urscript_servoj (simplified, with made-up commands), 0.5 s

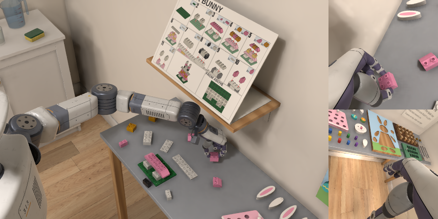R joints 68 62 -42 135 -112 102 -120, 444 -238 1027, 0 0 -100, 100 0 0, 96, tips 15 -12 123, 21 106 124, 4 106 125, -13 107 122, -28 104 102. L joints 69 50 -68 75 62 -56 22, 698 341 852, 1 0 -100, -100 8 -1, 15, tips 15 -25 124, 16 -66 125, 7 -44 67, -10 -40 60, -21 -39 54. Torso joints 623. Base. Camera 449 -612 1944, 4 75 -66, 100 -6 0
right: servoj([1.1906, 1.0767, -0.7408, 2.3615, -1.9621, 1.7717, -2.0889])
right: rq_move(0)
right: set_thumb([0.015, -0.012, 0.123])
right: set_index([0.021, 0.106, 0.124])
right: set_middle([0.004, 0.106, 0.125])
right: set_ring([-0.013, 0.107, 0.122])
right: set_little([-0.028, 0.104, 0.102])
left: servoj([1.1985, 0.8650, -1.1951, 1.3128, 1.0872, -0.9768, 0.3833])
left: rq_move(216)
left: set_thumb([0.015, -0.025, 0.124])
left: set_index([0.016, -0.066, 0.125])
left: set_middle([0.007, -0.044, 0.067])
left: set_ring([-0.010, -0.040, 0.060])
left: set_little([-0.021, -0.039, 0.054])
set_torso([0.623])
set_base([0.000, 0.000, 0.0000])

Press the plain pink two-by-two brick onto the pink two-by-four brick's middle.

right: servoj([1.1923, 1.0761, -0.7404, 2.3610, -1.9614, 1.7733, -2.0893])
left: servoj([1.1470, 1.1023, -1.2219, 1.8970, 0.8127, -1.2895, 1.1251])
left: rq_move(254)
left: set_thumb([0.017, -0.047, 0.117])
left: set_index([0.019, -0.043, 0.117])
left: set_middle([0.007, -0.045, 0.063])
left: set_ring([-0.010, -0.042, 0.056])
left: set_little([-0.021, -0.040, 0.052])
set_base([0.000, 0.000, -0.0001])
